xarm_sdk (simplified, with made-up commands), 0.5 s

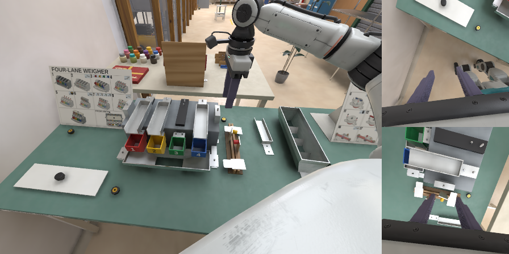R 478 -362 1038, 1 0 -100, 88 -47 1, 57. L 320 335 1091, 0 0 -100, 1 -100 0, 61. Base. Head -27 46. Camera 141 -37 1358, 61 -32 -72, -46 -89 0
right.set_servo_cartesian([477.8, -361.6, 1037.6, 179.5, -0.4, 61.8])
right.set_gripper_position(377)
left.set_servo_cartesian([319.7, 335.2, 1091.0, 179.7, 0.1, 0.4])
left.set_gripper_position(404)
base.move(0.0, 0.0, 0.0)
head.move(-27.2, 46.3)

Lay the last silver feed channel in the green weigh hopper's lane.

right.set_servo_cartesian([431.8, -471.3, 1023.9, 179.5, -0.2, 107.0])
left.set_servo_cartesian([319.9, 335.2, 1091.0, 179.8, 0.1, 0.4])
